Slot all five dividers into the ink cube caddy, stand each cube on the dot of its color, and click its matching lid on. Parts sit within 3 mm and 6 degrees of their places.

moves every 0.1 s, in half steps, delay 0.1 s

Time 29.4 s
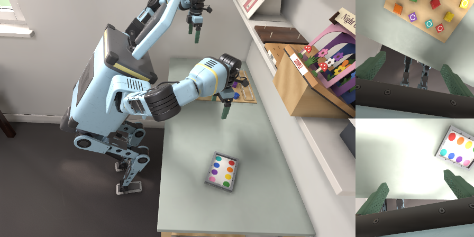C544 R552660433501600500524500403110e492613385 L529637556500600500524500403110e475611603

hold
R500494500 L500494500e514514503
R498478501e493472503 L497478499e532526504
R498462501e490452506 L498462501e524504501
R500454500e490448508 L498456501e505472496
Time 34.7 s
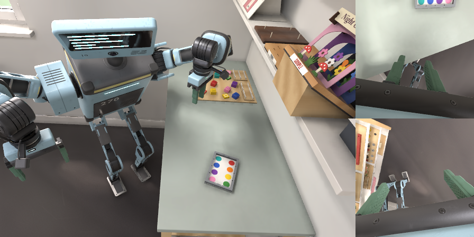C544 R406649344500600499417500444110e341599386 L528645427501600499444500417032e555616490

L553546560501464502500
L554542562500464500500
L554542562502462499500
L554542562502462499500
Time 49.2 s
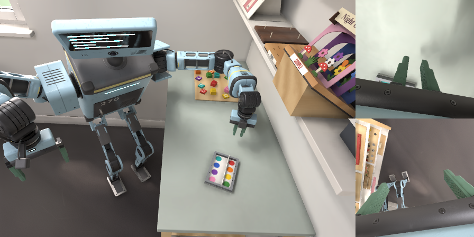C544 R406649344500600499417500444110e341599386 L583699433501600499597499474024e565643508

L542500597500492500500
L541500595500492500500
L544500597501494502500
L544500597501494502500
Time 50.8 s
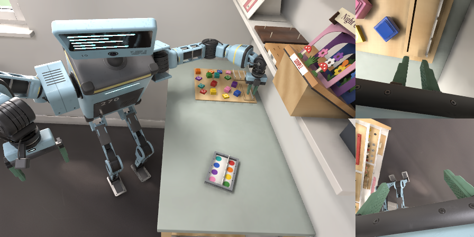C544 R406649344500600499417500444110e341600386 L620701518500600500600500494024e553651556

L525516555
L515518531502498499500
L507512512
hold
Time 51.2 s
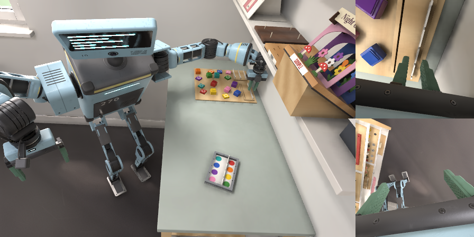C544 R406649344500600499417500444110e341600386 L625705531500600500600500497024e553651556

L500500500
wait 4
L501500497
hold
hold
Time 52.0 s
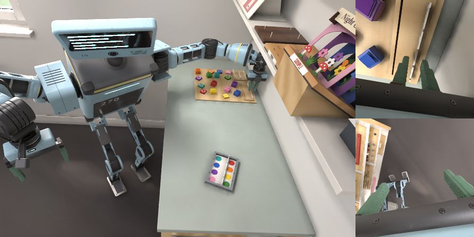C544 R406649344500600499417500444110e341600386 L626705531500600501600500497024e553651556

hold
L501514502
L501526502
L501526502
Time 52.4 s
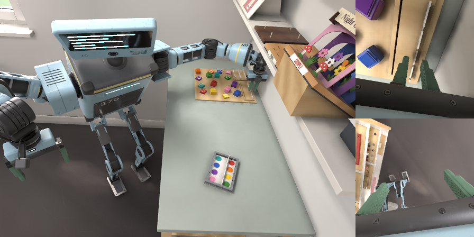C544 R406649344500600499417500444110e341600386 L626706531500600501600500497024e553651556

L501522502
hold
hold
L500500500
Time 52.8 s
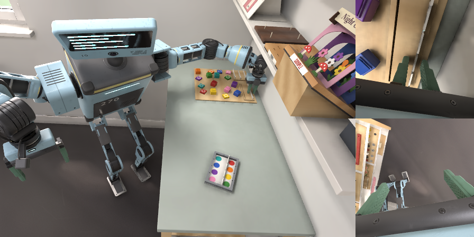C544 R406649344500600499417500444110e341600386 L626711532500600501600500497024e553651555

L500500500499500498476
hold
L500500500
hold
